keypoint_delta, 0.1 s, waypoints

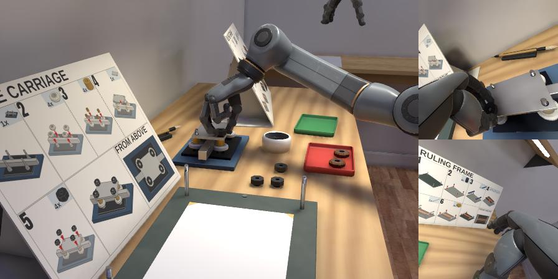R 410 101 1365, 0 100 0, -74 0 68, 96, tips 17 -13 122, 29 106 123, 6 107 125, -18 107 121. L 29 316 959, 0 100 -1, 98 0 18, 18, tips 17 -30 123, 25 -66 125, 6 -64 124, -14 -43 57. Camera 395, 0 34 94, 100 0 0

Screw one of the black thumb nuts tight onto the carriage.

R501501500500500500500500501 L500496502487500497513500502t501497499i500502500m500501500r500500500
